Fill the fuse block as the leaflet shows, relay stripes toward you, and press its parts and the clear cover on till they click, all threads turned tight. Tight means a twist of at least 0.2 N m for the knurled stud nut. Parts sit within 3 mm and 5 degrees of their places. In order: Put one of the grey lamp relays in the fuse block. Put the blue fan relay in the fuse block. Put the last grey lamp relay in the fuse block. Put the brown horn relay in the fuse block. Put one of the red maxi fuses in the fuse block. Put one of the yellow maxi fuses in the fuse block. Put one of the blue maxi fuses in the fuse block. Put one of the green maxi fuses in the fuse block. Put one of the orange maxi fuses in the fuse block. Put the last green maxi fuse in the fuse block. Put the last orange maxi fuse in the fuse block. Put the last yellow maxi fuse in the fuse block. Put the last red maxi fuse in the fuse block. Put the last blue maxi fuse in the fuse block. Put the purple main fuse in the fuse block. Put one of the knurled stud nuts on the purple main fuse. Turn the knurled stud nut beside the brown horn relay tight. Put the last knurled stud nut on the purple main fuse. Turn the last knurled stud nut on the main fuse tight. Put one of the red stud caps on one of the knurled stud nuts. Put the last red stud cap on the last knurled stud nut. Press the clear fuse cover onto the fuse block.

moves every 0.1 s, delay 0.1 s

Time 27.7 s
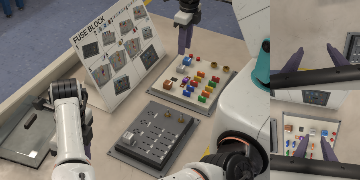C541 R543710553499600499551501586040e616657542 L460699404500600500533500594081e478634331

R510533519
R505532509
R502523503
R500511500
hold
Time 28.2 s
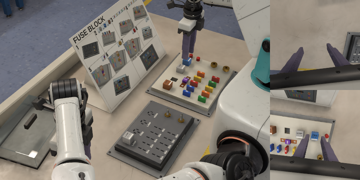C541 R548723561500600499551501586040e620660542 L460699404500600500533500594081e478634331

hold
R499507499
R499515499
R500518499
R500516500
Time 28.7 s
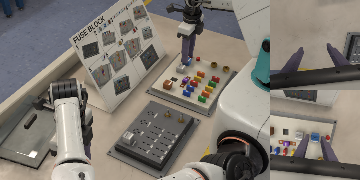C541 R547727560500600500551500586040e621662542 L460699404500600500533500594081e478634331

R500510500
hold
hold
R500500500500500500460
hold
hold
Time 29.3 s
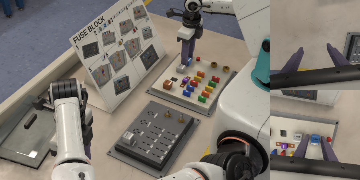C541 R547731560500600500551500586040e621663542 L460699404500600500533500594081e478634331

hold
hold
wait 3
R500492500
R499483499
R496473493
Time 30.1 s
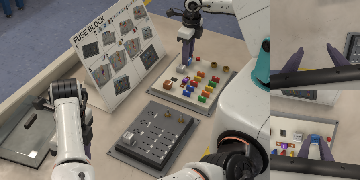C541 R547730560500600500551500586027e621663542 L460699404500600500533500594081e478634331

R492468483
R484476471
R478489461
R476497455
R476499454e475498499
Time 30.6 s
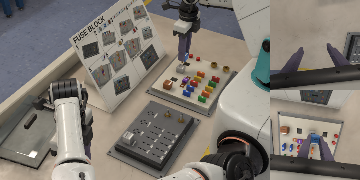C541 R541718548500600500551500586027e615660542 L460699404500600500533500594081e478634331

R476500455e473497498
R476500455
R476501455
R476500455
R476500455
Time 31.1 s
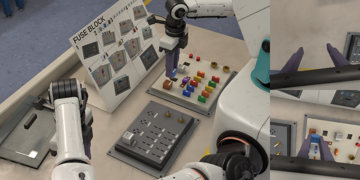C541 R528718523500600500551500586027e600659541 L460699404500600500533500594081e478634331

R476500455
R475500455
R475500455
R476500455
R476500455
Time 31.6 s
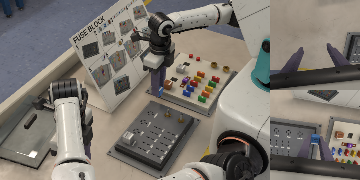C541 R514718499500600500551500586027e580660534 L460699404500600500533500594081e478634331

R476500455
R476500455
R477503457
R479506462
R485510473
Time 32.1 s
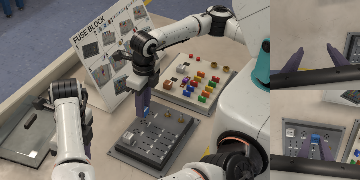C541 R501718474500600500551500586027e561659519 L460699404500600500533500594081e478634331

R492512485
R497508495
hold
R500500500
hold
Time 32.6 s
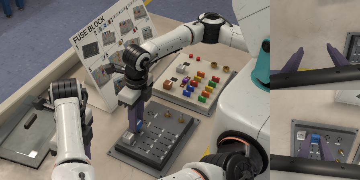C541 R497723466500600500551500586027e555661513 L460699404500600500533500594081e478634331

hold
R501503500
R501506500
R500507500
R499507500
R500508500
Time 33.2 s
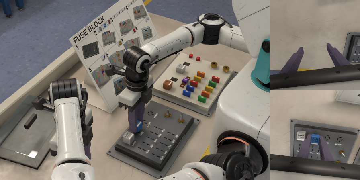C541 R497725466500600500551500586027e556663513 L460699404500600500533500594081e478634331

R500510500
R500513500
R500515500
R500515500
hold
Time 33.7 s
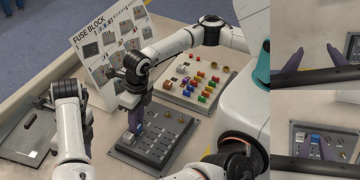C541 R497728466499600500551500586027e556664513 L460699404500600500533500594081e478634331

R500505500
R500499500
R500497500
hold
hold
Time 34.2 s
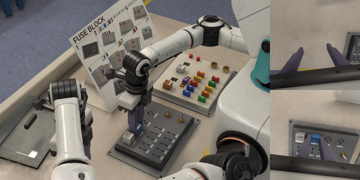C541 R497728466500600500551500586027e556664513 L460700404501600500533500594081e478634331

hold
R500497499500500500510
R500497499500500500509
hold
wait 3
R501500501
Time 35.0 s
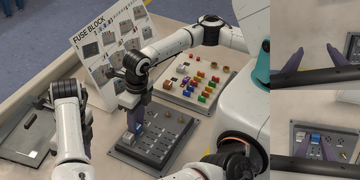C541 R497727466499600500551500586036e556663513 L460699404500600500533500594081e478634331

R501493501
R500484501
R500471502
R503462505500500500504
R511468519
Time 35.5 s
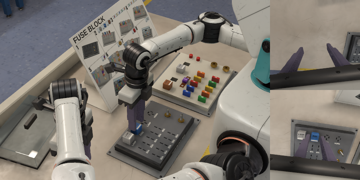C541 R497720467500600500551500586036e555660514 L460699404500600500533500594081e478634331

R518481534
R522492543
R524498544500499499500
R524500544
R524501545
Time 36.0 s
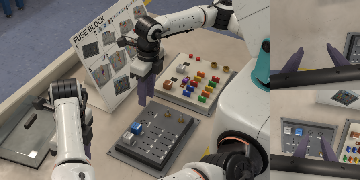C541 R506710484499600500551501586040e568656526 L460699404501600500533500594081e478634331

R524501546
R524500546
R524500545
R524500545
R524500545
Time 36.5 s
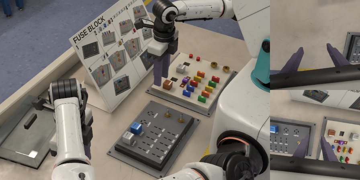C541 R520710509500600500550500586040e588657537 L460699404500600500533500594081e478634331

R524500545
R524500545
R523500546
R523500546
R523504543
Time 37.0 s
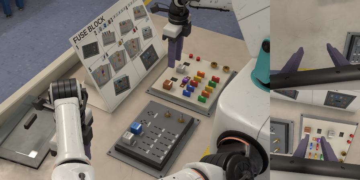C541 R533710534500600500550500586040e606658542 L460699404500600500533500594081e478634331

R517519530
R509533517e513509500
R503531508e506507500 Le499502501
R501522502
R500511500
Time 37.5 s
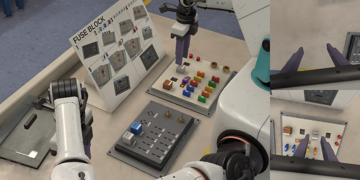C541 R540721548500600499550500586040e615661542 L460699404500600500533500594081e478634331

hold
hold
hold
R500507500
R500514500
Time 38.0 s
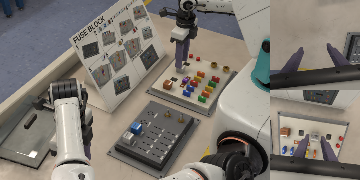C541 R540724548500600500551500586040e615662542 L460699404500600500533500594081e478635331

R500518500
R500517499
R500510500
hold
hold
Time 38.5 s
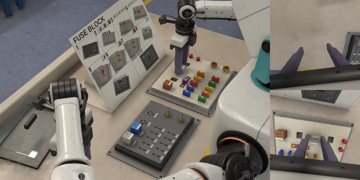C541 R540731548500600500551500586040e615664542 L460699404500600500533500594081e478635331

R500500499500500500460
hold
R500500500
hold
hold
hold
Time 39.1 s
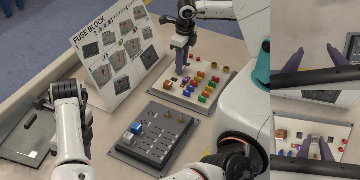C541 R540731548500600500551500586027e615664542 L460699404500600500533500594081e478635331

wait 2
R500491500
R499482498
R493476487
R486474473
R480480462
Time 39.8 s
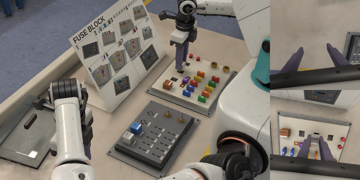C541 R539724546500600500551500586027e614662542 L460699404500600500533500594081e478635331

R477490456
R476497453
R475499452
R475500452e465497492
R475500452
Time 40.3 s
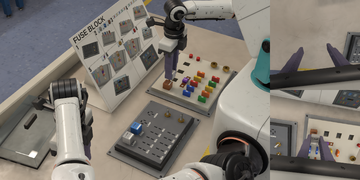C541 R527719522500600500551499586027e599661540 L460699404500600500533500594081e478635331

R475500453
R476500453
R476500453
R476501452
R476503454
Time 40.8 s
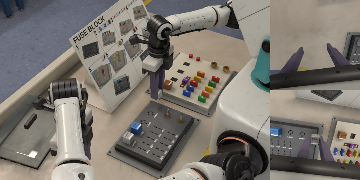C541 R513719496501600500551499586027e578661532 L460699404500600500533500594081e478635331

R478505458
R484507469
R490508482
R495506492
hold
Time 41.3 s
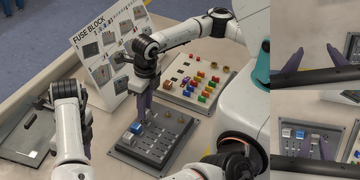C541 R503722477500600500551499586027e563662522 L460699404500600500533500594081e478635331

hold
hold
R500502500
R500505500
R500507501
